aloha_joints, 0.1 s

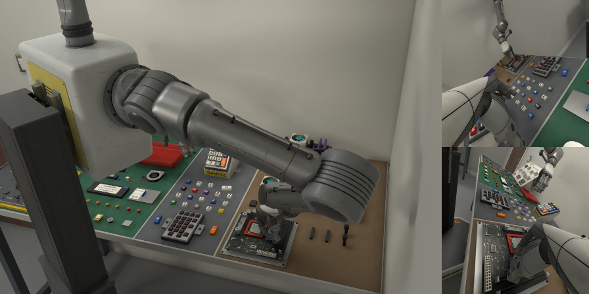R joints 29 78 -83 127 62 -20 -25, 354 -279 36, -1 1 -100, 17 99 1, 0, tips 18 40 122, 19 64 123, 7 48 68, -11 46 60. L joints 27 72 -65 139 58 -42 -11, 378 192 133, 0 0 -100, -14 99 0, 104, tips 9 10 133, 25 -112 135, 7 -113 135, -11 -113 131. Torso joints 906. Base. Camera -306 -903 880, 54 67 -51, 75 -66 -7
[0.473, 1.255, -1.129, 2.432, 1.010, -0.727, -0.200, 1.00, 0.009, 0.010, 0.133, 0.025, -0.112, 0.135, 0.007, -0.113, 0.135, -0.011, -0.113, 0.131, 0.509, 1.354, -1.449, 2.209, 1.084, -0.355, -0.444, 0.00, 0.018, 0.040, 0.122, 0.019, 0.064, 0.123, 0.007, 0.048, 0.068, -0.011, 0.046, 0.060, 0.906, 0.000, 0.000, 0.000]

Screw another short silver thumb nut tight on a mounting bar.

[0.474, 1.255, -1.130, 2.431, 1.011, -0.728, -0.200, 1.00, 0.009, 0.010, 0.133, 0.025, -0.112, 0.135, 0.007, -0.113, 0.135, -0.011, -0.113, 0.131, 0.120, 1.297, -1.123, 2.219, 0.500, -0.406, 0.187, 0.00, 0.020, 0.054, 0.116, 0.021, 0.053, 0.117, 0.007, 0.048, 0.068, -0.011, 0.046, 0.060, 0.906, 0.000, 0.000, 0.001]
